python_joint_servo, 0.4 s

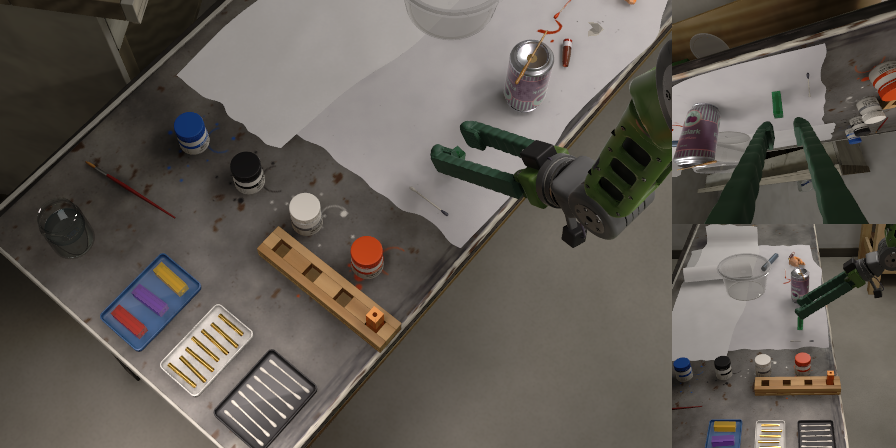R joints -14 61 113 -25 -44 3, 717 259 94, 61 46 -64, -60 80 0, 36. Torso joints 103. Camera -1 422 1433, 42 2 -91, -7 -100 -5
arm.servo_j([-0.245, 1.060, 1.969, -0.437, -0.768, 0.061])
arm.gripper.move(0.036)
torso.move(0.103)

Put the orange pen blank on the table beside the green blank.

arm.servo_j([-0.369, 0.970, 2.173, -0.309, -0.864, 0.039])
arm.gripper.move(0.042)
